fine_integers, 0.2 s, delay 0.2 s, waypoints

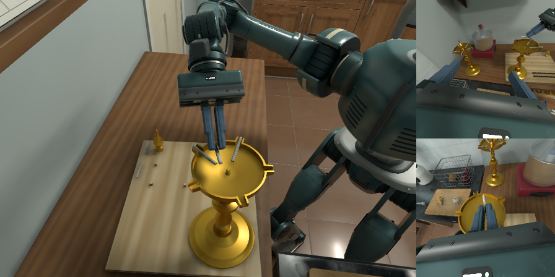R 517 -126 323, 41 71 -57, 87 -50 0, 6. L 385 218 419, 82 -44 -37, -56 -74 -37, 110. Base. Camera 740 126 667, -45 -55 -70, -79 62 1
51665,-12643,32305,-21104,-12209,-11012,630,38520,21844,41890,23071,-11131,17338,11000,0,0,0

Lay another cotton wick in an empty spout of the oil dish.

52087,-7819,31662,-20179,-13021,-10587,631,38530,21844,41886,23068,-11131,17333,11000,-17,10,-4
